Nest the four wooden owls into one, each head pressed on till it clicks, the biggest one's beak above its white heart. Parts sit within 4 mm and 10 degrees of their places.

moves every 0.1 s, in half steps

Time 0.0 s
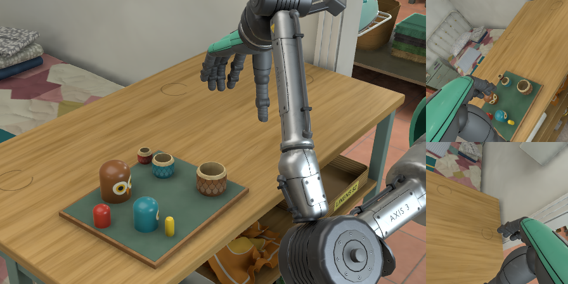C531 R578602587500600499456501590096t515488623i521606624m504606625r487607622l472604602e664591554 L514612472500600499543499410096t515512623i521394624m504394625r487393622l472396602e536625393

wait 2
Li501500500r500511501l500502501
Li502500500m501500500r500542494l502524507
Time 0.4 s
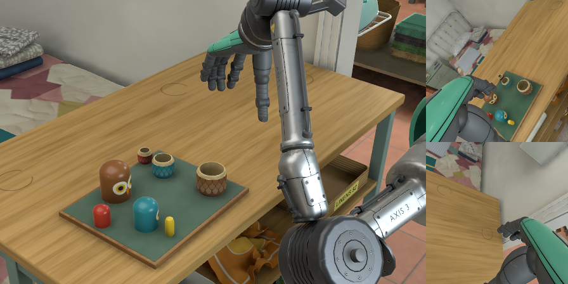C531 R578602587500600499456501590096t515488623i521606624m504606625r487607622l472604602e664591554 L514612472500600499543499410096t515512623i521394624m504394625r487396622l472396603e536625393

Li502500500m502500500r502563467l506554496
Lr503551448l507561468
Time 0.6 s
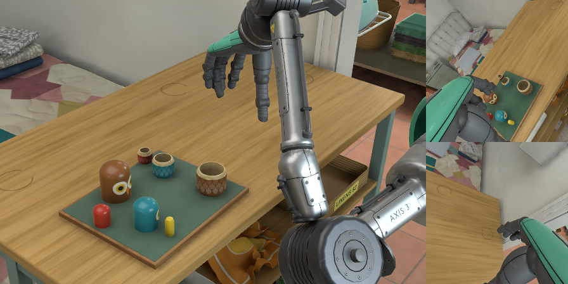C531 R578602587500600499456501590096t515488623i521606624m504606625r487607622l472604602e664591554 L514612472500600500543499410096t515512623i523395624m505394625r488437613l474423609e536625393

Lr502523457l505538455
Ll501511465
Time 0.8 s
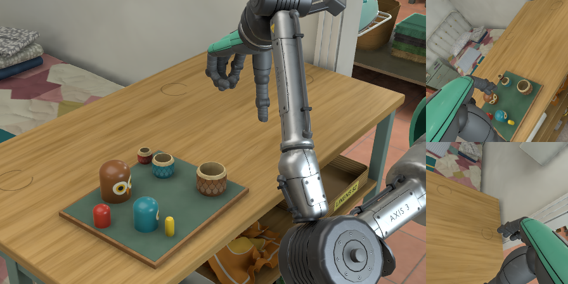C531 R578602587500600499456501590096t515488623i521606624m504606625r487607622l472604602e664591554 L514612472500600500543499410096t515512623i523394624m506394625r490460575l479462577e536625393

Ll500500486
Li501502501r500499495l500499494
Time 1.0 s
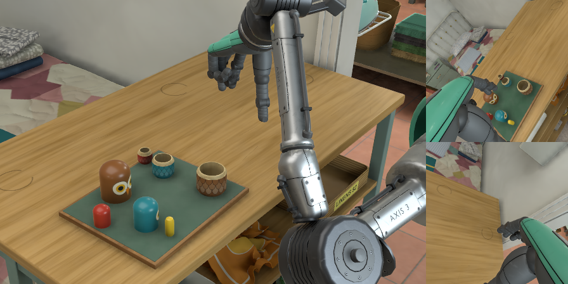C531 R578602587500600499456501590096t515488623i521606624m504606625r487607622l472604602e664591554 L514612472500600500543499410096t515512623i523394624m506394625r490460571l478462564e536625393

L493512501500504500500t500494501i500509501m500506500
L483530504500510500500t500489501i500514501m500512500
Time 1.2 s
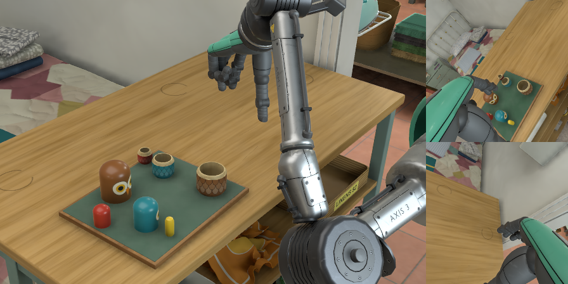C531 R578602587500600499456501590096t515488623i521606624m504606625r487607622l472604602e664591554 L514613472500600500542500409096t515511623i524398625m506395625r490460567l478461561e536625393

L473548505500516500500t500489501i500512500m500512500e512526493
L467558507500522500500t500488500i500510500m500512500e510528497
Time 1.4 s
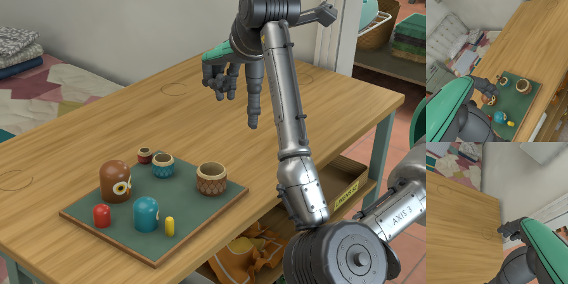C531 R578602587500600499456501590096t515488623i521606624m504606625r487607622l472604602e664591554 L511618473500600499537499407081t515502624i523408626m506404625r490460566l478461560e538627392

L464564507500526500500t500487500i500511500m500512500e514524491
L462566508500528500500t500488500i500511500m500512500e510518494
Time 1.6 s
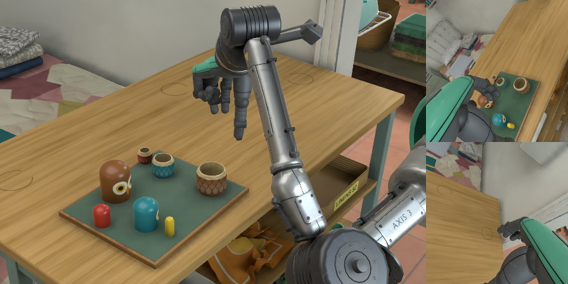C531 R578602587500600499456501590096t515488623i521606624m504606625r487607622l472604602e664591554 L509622473500600499531499405072t515497624i523412626m506409625r490460566l478461560e539629392

L464566507501530502500t500487500i500511500m500512500e504524505
L462562508501534502500t500489500i500511500m500512500
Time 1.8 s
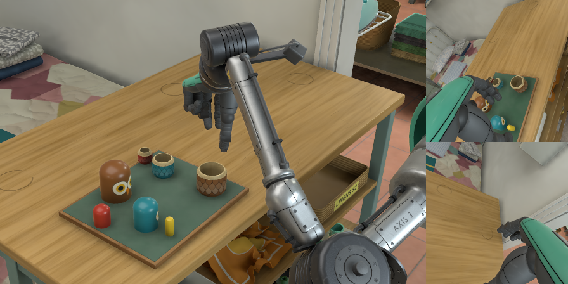C531 R578602587500600499456501590096t515488623i521606624m504606625r487607622l472604602e664591554 L504631474500600499518499402053t515488624i523421626m506419625r490460566l478461560e539632392

L462564508501534502500t500490500i500505500m501510500
L462566508500534500500t500498500i500505500m501505500
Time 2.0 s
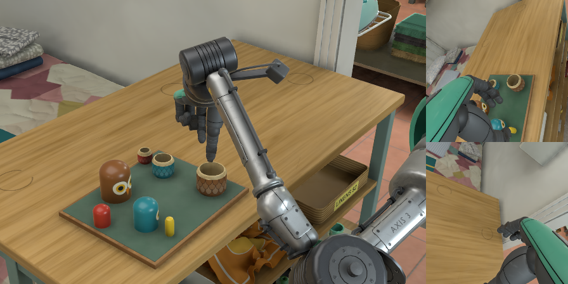C531 R578602587500600499456501590096t515488623i521606624m504606625r487607622l472604602e664591554 L500637475500600500506500400039t515481624i523427626m506426625r490460566l478461560e539633393

L464566507500534500500t500498500m500503500
L462564508501534502500t500500499i500502500l501500499
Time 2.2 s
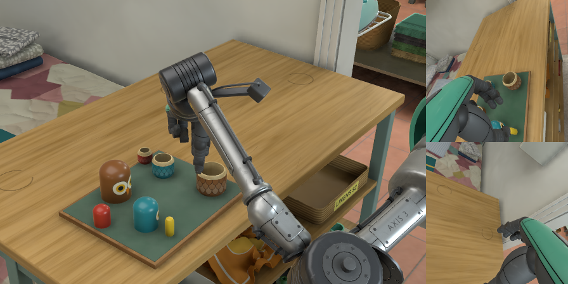C531 R578602587500600499456501590096t515488623i521606624m504606625r487607622l472604602e664591554 L496644476501600499494499400037t515480624i523429626m507428625r490460566l478461560e538633394

L462564508501534502500t501490499i500505499m500505499r500500498l501500498
L462564508501532502500t500498500i501500500m500501500r500501500l501500500
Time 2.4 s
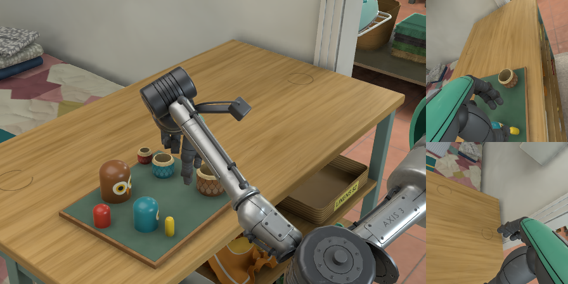C531 R578602587500600499456501590096t515488623i521606624m504606625r487607622l472604602e664591554 L492651477500600500482500402033t515478624i523430625m506430625r490460566l479461559e536632395

L464564507500530500500t500495499i500503499m500502499r500500499l500500499
L467564507500528500500t499503500i500498500m500498500r500500501l500500501e478480521
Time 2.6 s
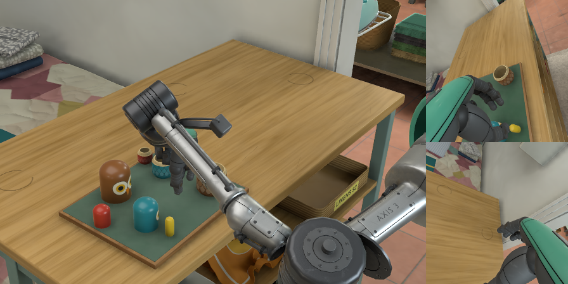C531 R578602587500600499456501590096t515488623i521606624m504606625r487607622l472604602e664591554 L489657478501600500472500404029t515475624i524431625m506431625r490460566l479461559e534631397

L471562506501524502500i500498500e481480518
L480556504501518502500
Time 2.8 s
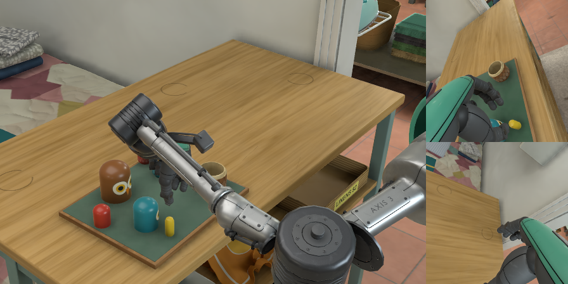C531 R578602587500600499456501590096t515488623i521606624m504606625r487607622l472604602e664591554 L486664478501600500463500407031t515476624i524430625m506430625r490460566l479461560e532628400

R502498499 L488538502501510502500t500501501
L496518501
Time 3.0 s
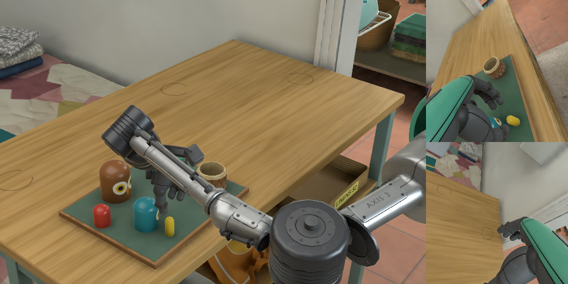C531 R578602587501600499456501590096t515488623i521606624m504606625r487607622l472604602e664591554 L484668479500600500459500409033t515477624i524429625m506430625r490460566l479461560e531628401

hold
hold
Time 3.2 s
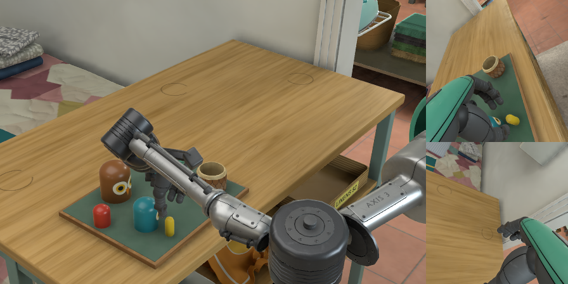C531 R578602587500600499456501590096t515488623i521606624m504606625r487607622l472604602e664591554 L484669479500600500459500409033t515477625i524429625m506430625r490460566l479461560e531628401

hold
hold
L500510497498502501500t500497500i500503500m500502500
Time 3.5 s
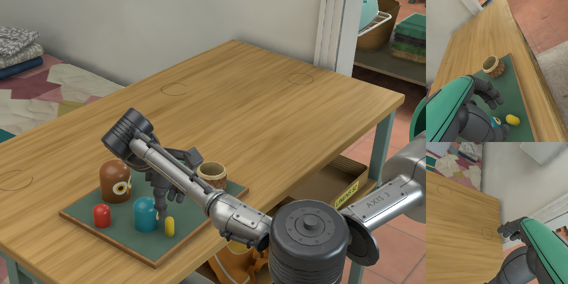C531 R578602587500600499456501590096t515488623i521606624m504606625r487607622l472604602e664591554 L484669479500600500459500409033t515477625i524429625m506430625r490460566l479461560e531628401

L501522492t500496499i500501500m500501500r500500499
L499530493t501491498i499503499m500503499r500500498l500500498
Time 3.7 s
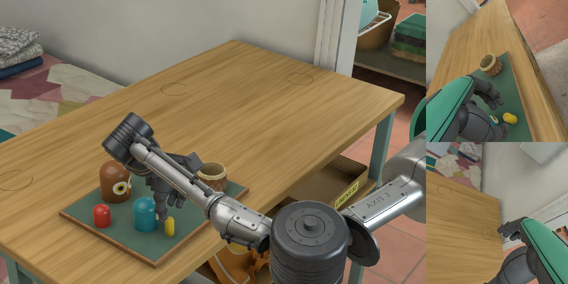C531 R578602587500600499456501590096t515488623i521606624m504606625r487607622l472604602e664591554 L484672478499600500458499409028t515474624i524431625m506431625r490460566l479461560e531628401

L500528497t500496500i500504500m500504500r501500500l501500500
L500526500r500500501l501500500
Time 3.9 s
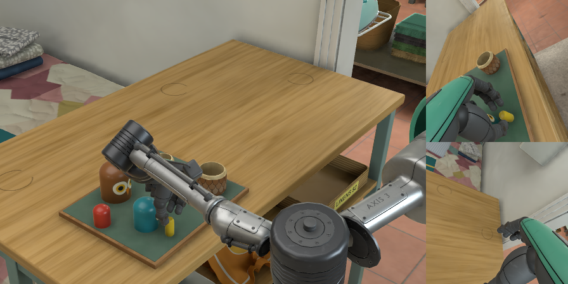C531 R578602587500600499456501590096t515488623i521606624m504606625r487607622l472604602e664591554 L484675478500600500458499409022t515471624i524434625m506434625r490460566l479461559e531629400

L500522500t499499501m500503501r500500501l500500501
Lt500497500i500504500m500504500
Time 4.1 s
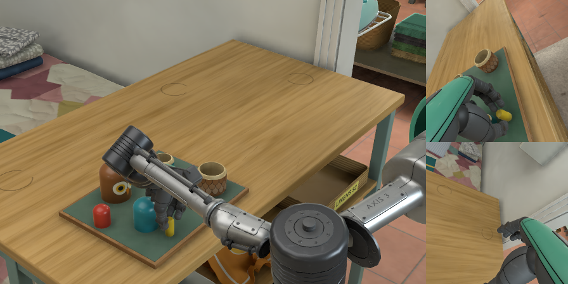C531 R578602587500600499456501590096t515488623i521606624m504606625r487607622l472604602e664591554 L484677478500600500458499409020t515470624i524435625m506435625r490460566l479461560e532629400

L502504499t500496500i500504500m500504500
Lt500496500i500504500m500505500
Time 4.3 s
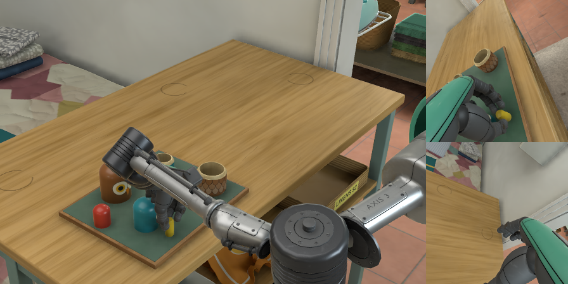C531 R578602587500600499456501590096t515488623i521606624m504606625r487607622l472604602e664591554 L484677478500600500459500409015t515468624i524438625m506438625r490460566l479461560e532629400

Lt500496500i500504500m500504500
Lt500496500i500505500m500505500
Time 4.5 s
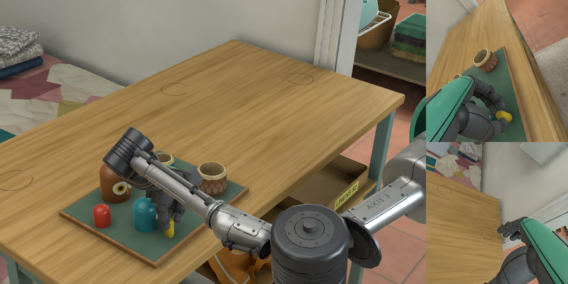C531 R578602587500600499456501590096t515488623i521606624m504606625r487607622l472604602e664591554 L484677478499600500458500409011t515466625i524440625m506440625r490460566l479461560e532629400

Lt500501500i500505500m500499500
Li500505500m500499500
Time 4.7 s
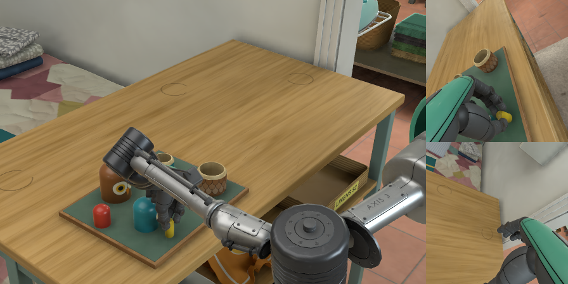C531 R578602587500600499456501590096t515488623i521606624m504606625r487607622l472604602e664591554 L484677478499600500458500409011t515467625i524443626m506440625r490460566l479461560e532629400

L498486501t500495499i499501500m500503499
L498464501499498498500t501488497i499502499m500506498r500500498l500500498
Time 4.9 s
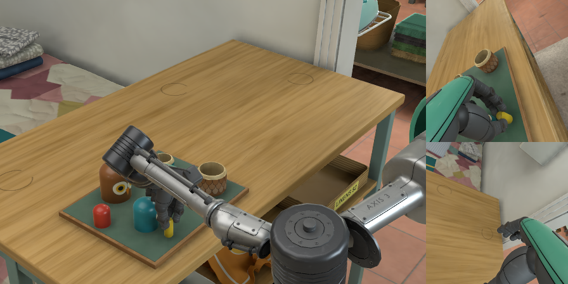C531 R578602587501600499456501590096t515488623i521606624m504606625r487607622l472604602e664591554 L484675478499600500459500409010t515467625i524443626m506441625r490460566l478461560e532629400

L496436511499494498500r500500497l501500497
L493414526500488500500i499504498r500500497
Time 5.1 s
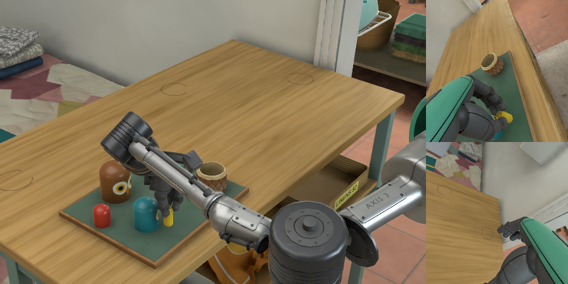C531 R578602587501600499456501590096t515488623i521606624m504606625r487607622l472604602e664591554 L483669479500600499461499408008t515465624i524442626m507441625r490460564l479461558e531628401

L487414553500484500500t501490497i499505498m499505498r500500497l501499497
L479434580502482499500m499506498r500500497
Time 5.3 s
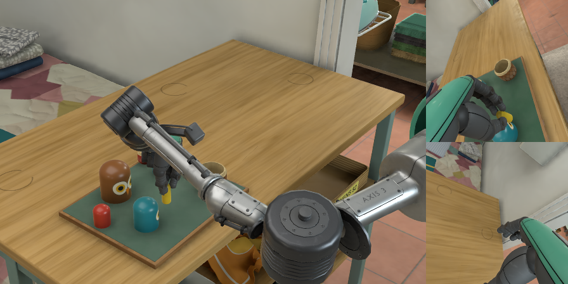C531 R578602587500600499456501590096t515488623i521606624m504606625r487607622l472604602e664591554 L482660485500600499467499406008t515465624i524443625m506441625r490460562l479460556e529626403

L473466601502480499500t501489497r500500497l500500498
L469490609500480500500i499505498r500500497l500500498
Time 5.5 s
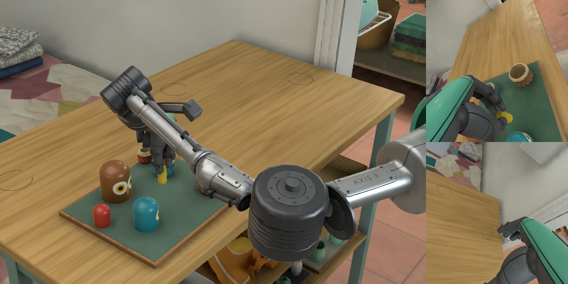C531 R578602587500600499456501590096t515488623i521606624m504606625r487607622l472604602e664591554 L479657495501600500473500404007t516464624i524443625m506442625r490460560l479460555e525621410

L469504612500478500500t501487496i499506498m500506497l500500498
L468510615500478500500t501486495i499507498m500507497r500499497l500499498
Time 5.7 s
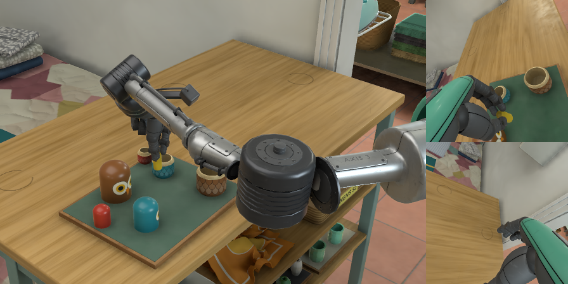C531 R578602587501600499456501590096t515488623i521606624m504606625r487607622l472604602e664591554 L476658507501600499481499402007t516464624i524443625m506442625r490460559l479460553e521614417

L470512614501478502500l500499498e475450594
L469514612501478502500t500486495
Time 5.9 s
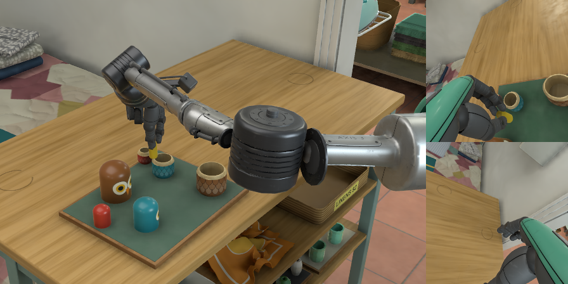C531 R578602587500600500456501590096t515488623i521606624m504606625r487607622l472604602e664591554 L473659518501600499488499401006t516464624i524443625m506442625r490459557l478459552e519608427

L470522611503480500500r499499499l500499499
L468528608501482502500
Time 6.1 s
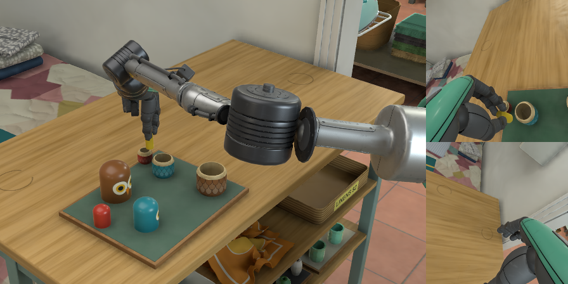C531 R578602587500600500456501590096t515488623i521606624m504606625r487607622l472604602e664591554 L470661529502600500494500400006t515464624i524443625m506442626r490459557l478459552e518605438

L474540587501484502500
L483546558501488502500m500508496r500499499
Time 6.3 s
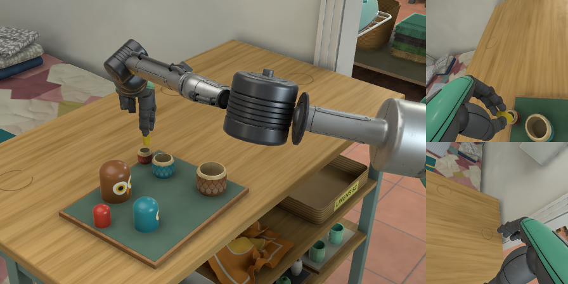C531 R578602588500600499456501590096t515488623i521606624m504606625r487607622l472604602e664591554 L468665538501600499500499400006t515464624i524443625m506442626r490458557l478458551e518605450

L491540526
L496522508
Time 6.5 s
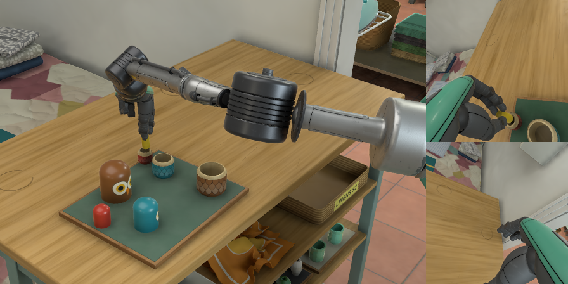C531 R578602588501600499456501590096t515488623i521606624m504606625r487607622l472604602e664591554 L467668540501600500501500400006t515464624i524443625m506441625r490458556l478458551e519607454

hold
hold
